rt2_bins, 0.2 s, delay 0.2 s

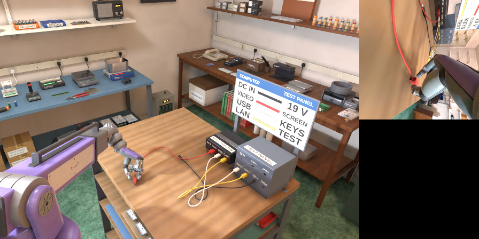R 525 54 25, -54 -40 -74, 59 -81 0, 8, tips 16 28 122, 15 67 123, 7 36 87, -9 32 78, -18 32 70. Base. Camera -114 -554 825, 74 45 -50, 53 -85 2

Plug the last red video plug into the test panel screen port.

0 128 128 127 128 128 128 236 128 129 128 128 126 128 128 128 128 128 128 128 128 128 128 128 128 128
